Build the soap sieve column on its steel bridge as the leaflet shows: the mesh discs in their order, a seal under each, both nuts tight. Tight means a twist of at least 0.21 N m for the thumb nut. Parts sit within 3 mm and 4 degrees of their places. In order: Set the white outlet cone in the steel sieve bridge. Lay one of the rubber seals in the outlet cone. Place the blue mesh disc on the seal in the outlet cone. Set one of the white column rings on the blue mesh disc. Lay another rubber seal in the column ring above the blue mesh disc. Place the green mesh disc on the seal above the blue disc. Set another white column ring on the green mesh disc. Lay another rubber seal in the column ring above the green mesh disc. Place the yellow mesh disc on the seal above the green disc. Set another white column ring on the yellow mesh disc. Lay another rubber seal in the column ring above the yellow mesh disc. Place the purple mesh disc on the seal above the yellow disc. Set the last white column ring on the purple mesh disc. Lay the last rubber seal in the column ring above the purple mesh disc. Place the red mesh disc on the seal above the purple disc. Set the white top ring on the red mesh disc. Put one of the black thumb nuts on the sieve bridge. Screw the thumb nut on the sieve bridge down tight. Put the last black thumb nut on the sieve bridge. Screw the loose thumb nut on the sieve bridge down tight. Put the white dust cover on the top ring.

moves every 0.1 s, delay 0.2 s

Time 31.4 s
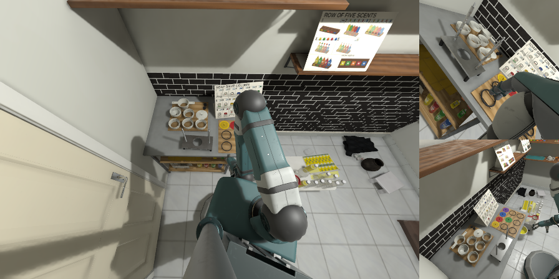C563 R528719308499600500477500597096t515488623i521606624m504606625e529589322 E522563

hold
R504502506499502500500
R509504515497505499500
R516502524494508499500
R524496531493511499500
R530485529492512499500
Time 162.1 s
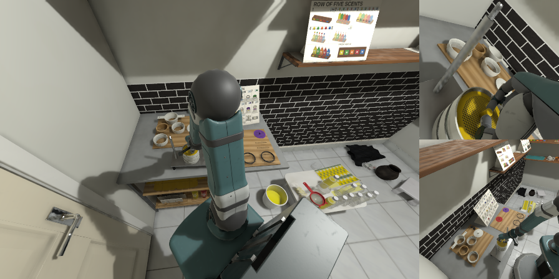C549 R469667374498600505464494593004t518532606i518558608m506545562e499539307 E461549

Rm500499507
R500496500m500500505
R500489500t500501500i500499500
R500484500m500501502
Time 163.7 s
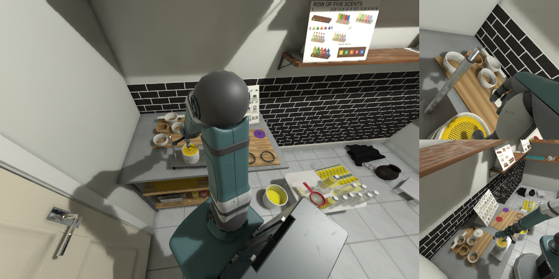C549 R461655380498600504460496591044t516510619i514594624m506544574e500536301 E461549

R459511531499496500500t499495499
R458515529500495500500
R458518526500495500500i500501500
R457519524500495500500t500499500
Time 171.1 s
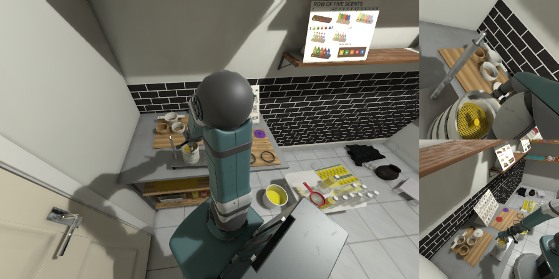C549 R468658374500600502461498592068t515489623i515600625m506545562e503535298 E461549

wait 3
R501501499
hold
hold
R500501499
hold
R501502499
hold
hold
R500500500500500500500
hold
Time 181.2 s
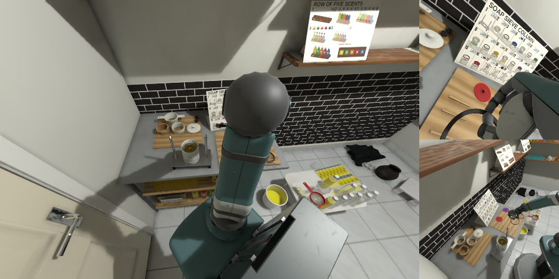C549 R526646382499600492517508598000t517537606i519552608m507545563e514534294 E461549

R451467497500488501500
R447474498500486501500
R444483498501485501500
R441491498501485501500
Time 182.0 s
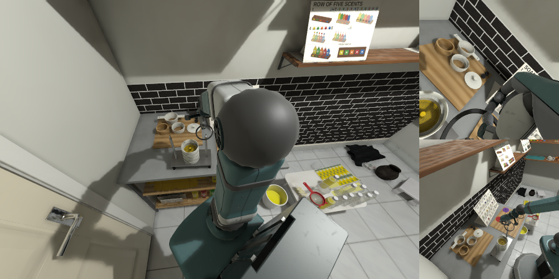C549 R484628380502600495478506597000t517537606i519552608m507545563e511532279 E461549

R464541504504493502500
R475543505504496502500
R484537504503498502500
R491529502
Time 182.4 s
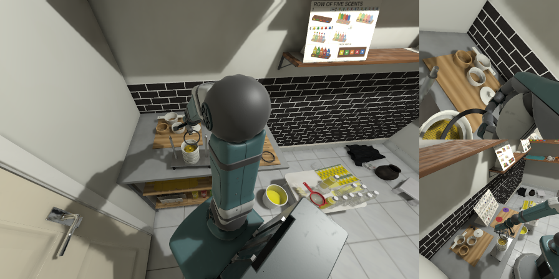C549 R468642382500600500465500594000t517537606i519552608m507545563e506534290 E461549

R496519500501499501500
hold
hold
R499500500
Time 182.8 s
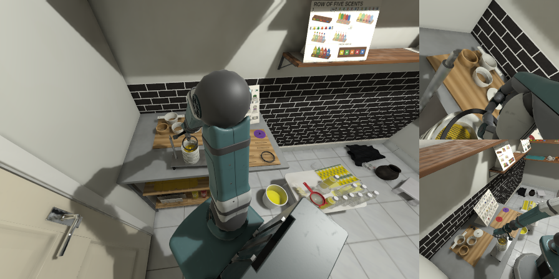C549 R465652383499600502463498593000t517537606i519552608m507545563e502536300 E461549

hold
R500500501499501501500
R501499501498504502500
R502499500498505503500
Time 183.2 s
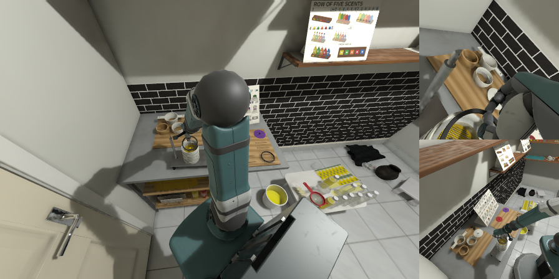C549 R464652383499600502463498593000t517537606i519552608m507545563e502536300 E461549

R503500500498506503500
R503500500497506503500
R502500501497506503500
R502499500497506503500
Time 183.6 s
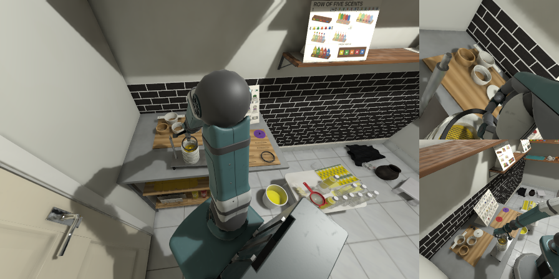C549 R465652383494600499471499596000t517537606i519552608m507545563e502536301 E461549

R502499500497506503500
R502499500497506503500
R503500500497506503500
R503500500498505502500
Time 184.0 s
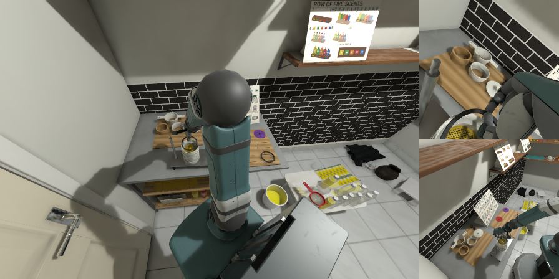C549 R465652383489599495480503598000t517537606i519552608m507545563e502536300 E461549

R502500500498505502500
R501500500498504502500
hold
hold
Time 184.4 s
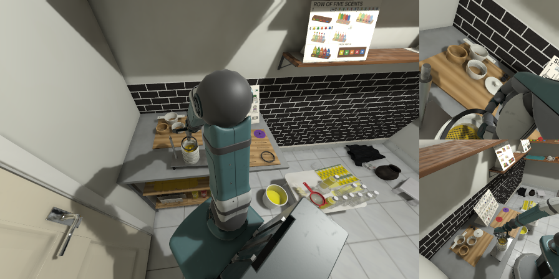C549 R466652383485599493487505599000t517537606i519552608m507545563e502536300 E461549

R500505501501499499500
R499510501501498499500
R499512501
R500512500
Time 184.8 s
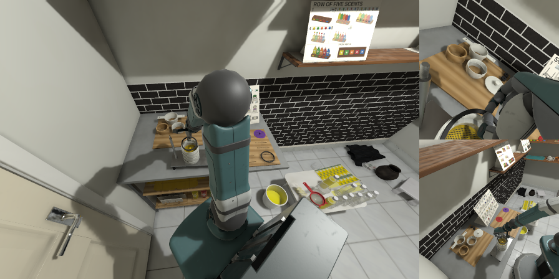C549 R466653383485599493487505599000t517537606i519552608m507545563e502536301 E461549

R501512499
R501510498
R500506498
R500502499
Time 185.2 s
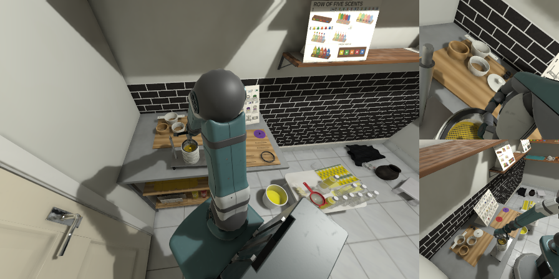C549 R466659383486599493486505599000t517537606i519552608m507545563e501538305 E461549

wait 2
Rt501506497i501495497
Rt500502499i500498499
Rt500499500i500501500
Rt500496501i500503500
Rt500495501i499505500
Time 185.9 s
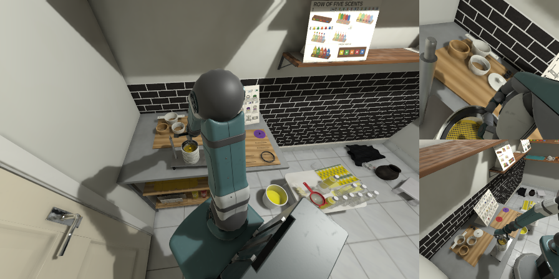C549 R466659382486599493486505599000t517537606i519552608m507545563e500538306 E461549

Rt501492501i499511500m500499505
Rt500495500i498512500m500500506
Rt501499500i499511500m500500506
R500499500t500502500m500500506
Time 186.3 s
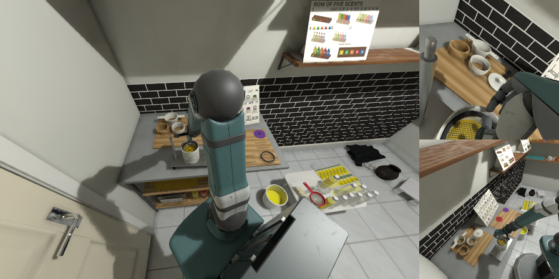C549 R466659382486599493486505599006t517531607i518559607m507544566e500538306 E461549

R500492500i500499500m500499505
R500485500i500496500
R500483500
R500484500
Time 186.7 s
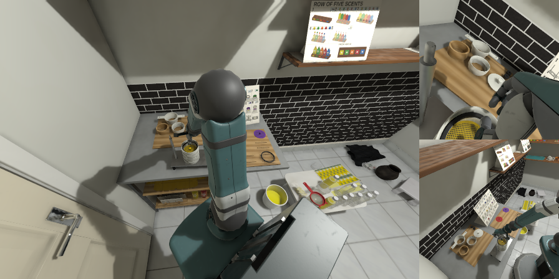C549 R466657382486599493486505599008t518531607i517566608m507543573e501538305 E461549

R500490501
Ri500499500
Rm500500501
hold
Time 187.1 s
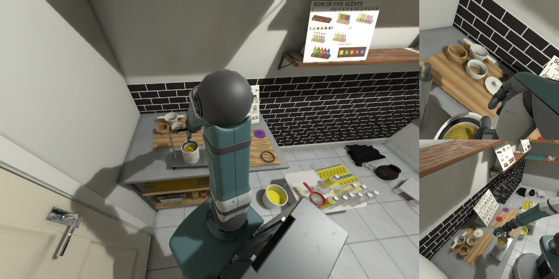C549 R466652383486599493486505599006t518532607i518563608m507543573e503536300 E461549

R501499500t500496500i500503500
R504492503500501500500
R511485507500502499500t500496500
R523489515500505499500
R535497524501508499500
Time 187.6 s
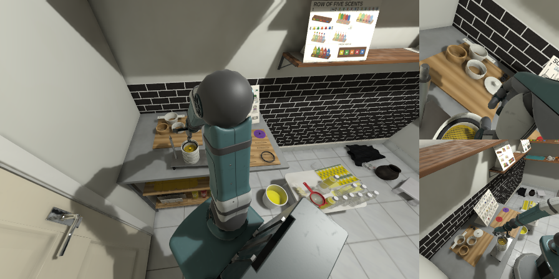C549 R467650383486599493487505599009t517529607i518565608m507543574e503536299 E461549

R543505528501509498500
R548509528501509498500
R551511525501510498500
R553512522501510498500
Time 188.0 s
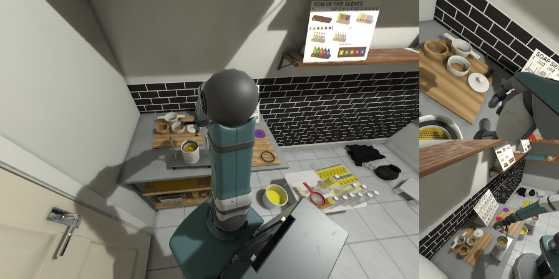C549 R480649392487599495497505600012t517528607i518566608m507543574e505536302 E461549

R554512520502510498500
R554512519502509498500
R555512518502509497500
R555512517501509498500
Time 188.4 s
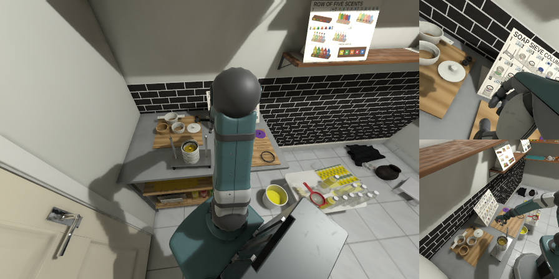C549 R501653402488599498512503599012t517528607i518566608m507543574e510539311 E461549

R555513518501508498500
R555514518502508497500
R554515517502507497500
R554515516501507497500
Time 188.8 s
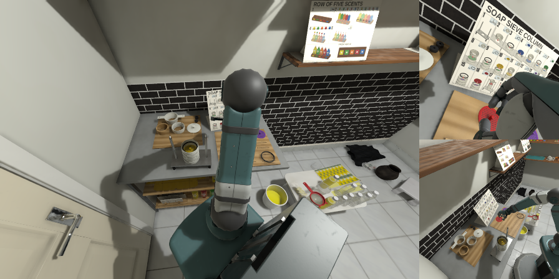C549 R523659410491600501525502597012t517528607i518566608m507543574e516543319 E461549

R554516516501507497500
R553517516501507498500
R553517516501506497500
R553517516502505497500
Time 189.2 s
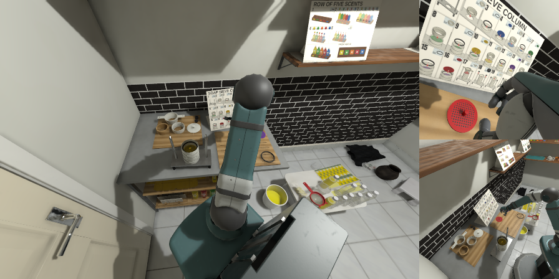C549 R545665417494600503535499594012t517528607i518566608m507543574e525550328 E461549

R552517516502505497500
R551516516501505497500
R552517517501505497500
R550518517501504497500
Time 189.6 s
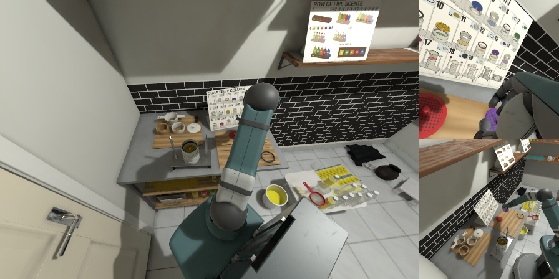C549 R567672425498600504542497591012t517528607i518566608m507543574e535560336 E461549

R545521515501503498500
R536522512501503498500
R524521507
R513518503
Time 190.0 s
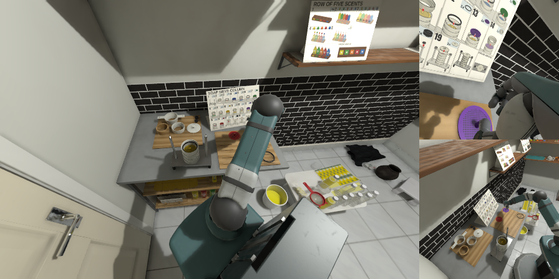C549 R588680432501600505548495588012t517528607i518566608m507543574e545573342 E461549

R505511501
hold
R500500500
hold
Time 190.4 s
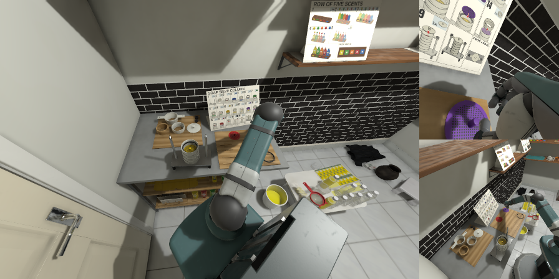C549 R595688434503600505549494587012t517528607i518566608m507543574e549581345 E461549

R500501500500500500500
R500509500
R500518500
R500521501
R500519500
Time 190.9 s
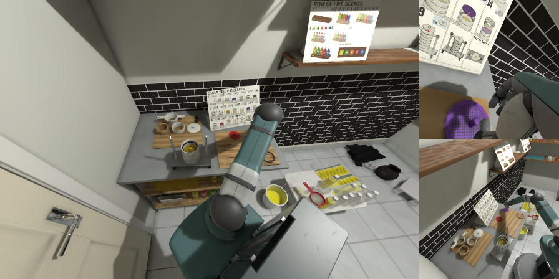C549 R595689434503600505549494587012t517528607i518566608m507543574e549582345 E461549

R500511500
hold
hold
hold
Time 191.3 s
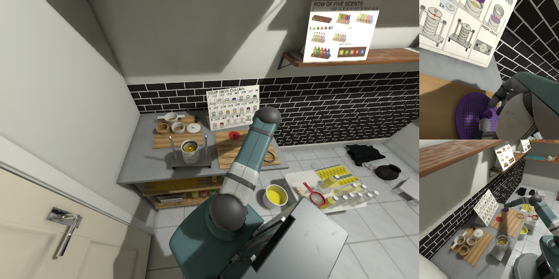C549 R595697434503600505549494587012t517528607i518566608m507543574e550587347 E461549

hold
Rt500505500i500495500
hold
Ri500495500
Ri500495500
Rt500502500i501495500
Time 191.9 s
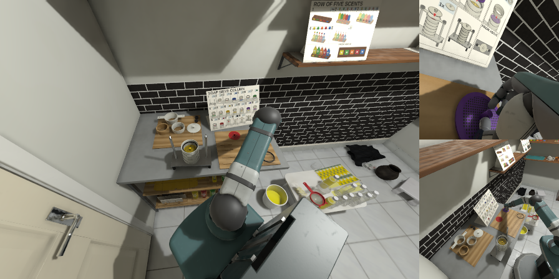C549 R595697434503600505549494587007t517531607i518562608m507543574e550587347 E461549

Ri501495500
Rt500503500i501495500
Rt500500499i500499499
Rt500503497i500497497m500500498
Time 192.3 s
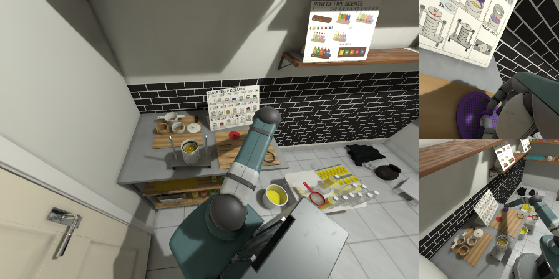C549 R595697434503600505549494587002t517533607i519558608m507543574e550587347 E461549

Rt501506496i501495496m500500497
hold
Rt501506497i501493497m500500497
Rm500500497
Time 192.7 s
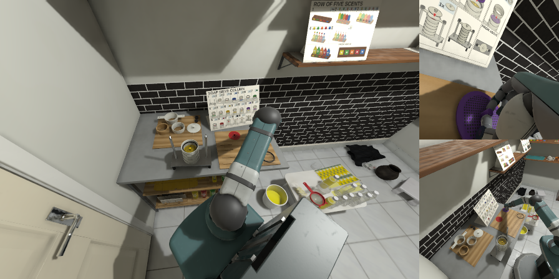C549 R595697434503600505549494587001t517534606i519556607m507543573e550587347 E461549

Rm500500497
Rm500500497
R500498500
R500489500t501506497m500500497
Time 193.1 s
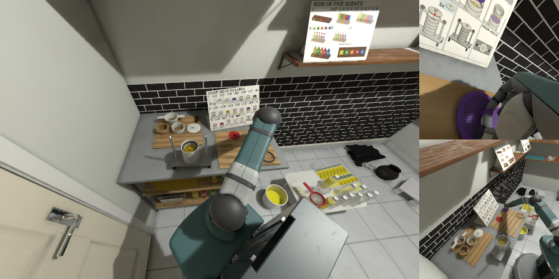C549 R595697434503600505549494587000t518534606i519556607m507543569e550587347 E461549

R497479499
R487471495500498500500m500500497
R476467492500497500500
R467467488499496500500
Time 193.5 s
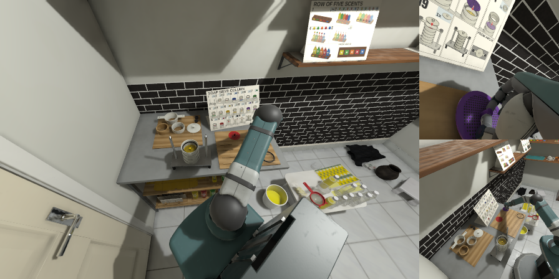C549 R594691434503600505549494587000t518534606i519556607m507543566e549584346 E461549

R461470485499495500500m500501498
R457474483499495501500
R456475482499495501500
R455477482499494500500
